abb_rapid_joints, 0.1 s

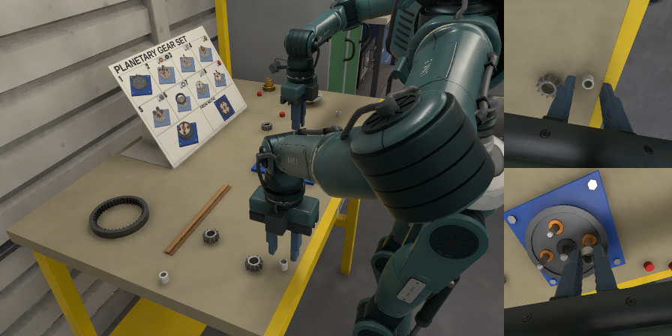R joints 71 23 -89 110 -109 90 -85, 362 -32 97, 1 0 -100, -14 -99 0, 15. L joints 86 91 -124 133 62 -63 -42, 247 355 43, 0 0 -100, -100 0 0, 32. Torso joints 492. Base. Camera 58 828 563, 39 -74 -55, -90 -44 -4
T_ROB_R: MoveAbsJ [71.2,22.8,-89.4,110.2,-109.1,89.8,-84.7], vmax, fine, tool0;
T_ROB_R: g_MoveTo 15.0;
T_ROB_L: MoveAbsJ [86.2,91.3,-124.2,132.8,62.2,-63.1,-41.7], vmax, fine, tool0;
T_ROB_L: g_MoveTo 32.0;
Set_torso [492.5];
Set_base [0.0,0.0,0.0];

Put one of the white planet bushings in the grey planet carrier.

T_ROB_R: MoveAbsJ [71.0,23.0,-89.6,110.4,-109.4,89.6,-84.7], vmax, fine, tool0;
T_ROB_R: g_MoveTo 7.7;
Set_base [-0.1,0.0,0.0];
